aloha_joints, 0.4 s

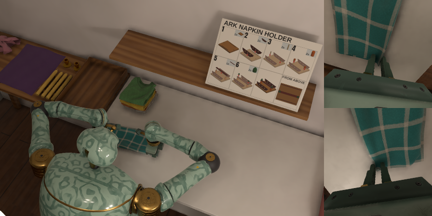R joints 111 37 -90 120 122 -109 25, 487 -121 14, 6 0 -100, 100 7 6, 16. L joints 105 42 -83 128 124 -116 40, 460 144 14, 7 0 -100, -99 -9 -6, 17. Torso joints 123. Base. Camera -445 -531 1648, 58 23 -78, 38 -93 1
[1.836, 0.731, -1.451, 2.235, 2.161, -2.030, 0.692, 0.15, 1.945, 0.638, -1.571, 2.102, 2.132, -1.906, 0.437, 0.14, 0.123, 0.000, 0.000, 0.000]

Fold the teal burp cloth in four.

[1.829, 0.728, -1.450, 2.220, 2.152, -2.029, 0.678, 0.07, 1.933, 0.641, -1.565, 2.088, 2.118, -1.901, 0.416, 0.07, 0.123, 0.000, 0.000, 0.000]
